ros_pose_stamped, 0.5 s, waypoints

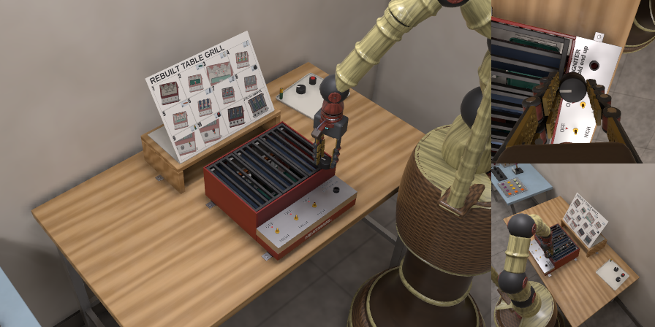R 375 240 199, 0 -2 -100, -99 -13 0, 38. Base. Camera -339 1401 1503, 48 -53 -70, -74 -67 0
pose: {position: {x: 0.3752, y: 0.2402, z: 0.1987}, orientation: {x: 0.753, y: -0.658, z: 0.006, w: 0.005}}
gripper: {position: 0.0375}
base: {forward: 0.0000, left: 0.0000, turn_left: 0.000}

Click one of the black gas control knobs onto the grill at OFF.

pose: {position: {x: 0.3439, y: 0.3290, z: 0.1409}, orientation: {x: 0.676, y: -0.737, z: 0.001, w: 0.003}}
gripper: {position: 0.0279}
base: {forward: 0.0000, left: 0.0001, turn_left: 0.000}
